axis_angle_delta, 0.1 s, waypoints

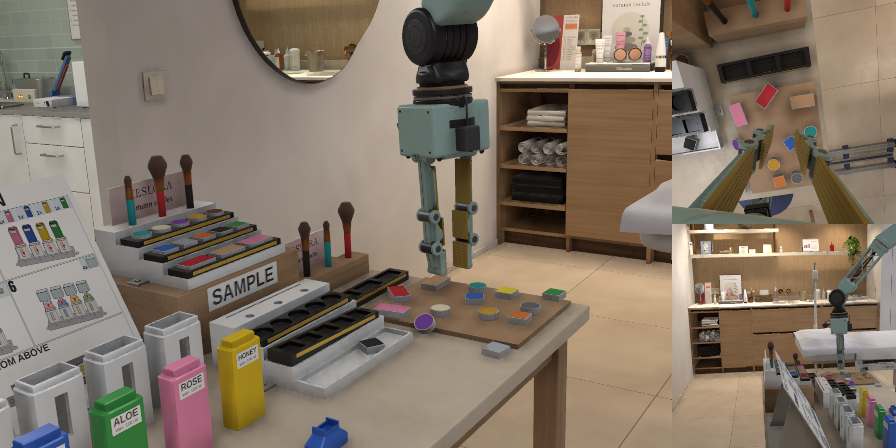R 692 -292 82, -4 2 -100, -30 -95 -1, 42. Camera 92 798 455, 58 -77 -25, -81 -59 -5

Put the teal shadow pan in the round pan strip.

position: -1.9 -5.9 -2.2; rotation: -0.40 -0.60 -0.70 2.7
